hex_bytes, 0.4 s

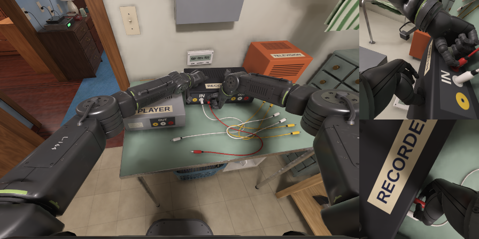R 141 494 536, -80 52 30, 55 83 3, 1, tips 12 29 89, 15 48 92, 6 38 53, -8 36 47, -18 35 43. L 100 426 592, 16 78 61, -83 44 -35, 13, tips 11 -22 88, 14 -57 91, 5 -36 63, -8 -34 56, -18 -33 50. Base. Head 0 50. Camera 529, 0 76 64, 100 0 0

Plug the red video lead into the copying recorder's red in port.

7BE8037DE800800800F847AD7098937C69098B68008008008008008008008008007FF7FE806800800800BBD7FD8017FF800800800800800800800800800800800800800800800800800
